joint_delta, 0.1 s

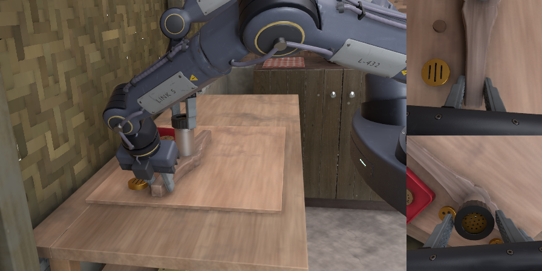R joints -40 61 -43 72 19 63 146, 565 -62 121, 0 0 -100, -62 79 0, 67. L joints 15 66 25 65 -15 57 -92, 590 96 26, -8 -50 -86, -99 16 0, 29. Torso joints 520. Base. Camera 378 867 390, 14 -94 -31, -99 -14 -5

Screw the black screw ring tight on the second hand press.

R513490529500470495390500 L500500500499500501500472 B500500500
